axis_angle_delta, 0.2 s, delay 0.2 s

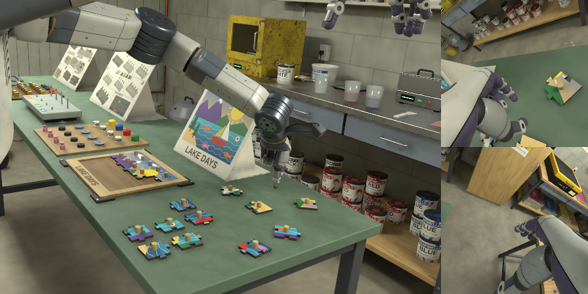R 607 -13 469, 0 0 -100, 100 0 0, 96, tips 15 -12 123, 21 106 124, 4 106 125, -13 107 122, -28 104 102. L 686 392 62, -1 0 -100, -53 -85 1, 18, tips 16 -24 124, 15 -70 125, 7 -43 74, -10 -40 66, -22 -39 59. Camera 247 -568 478, 27 91 -31, 96 -26 7

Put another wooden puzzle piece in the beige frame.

right position: 0.0 0.0 0.0
left position: 7.3 -2.7 -1.6; rotation: 0.00 -0.03 -1.00 22.2; gripper: 1.8; thumb: 0.0 0.0 0.0; index: 0.0 0.0 0.0; middle: 0.0 0.0 0.0; ring: 0.0 0.0 0.0; little: 0.0 0.0 0.0
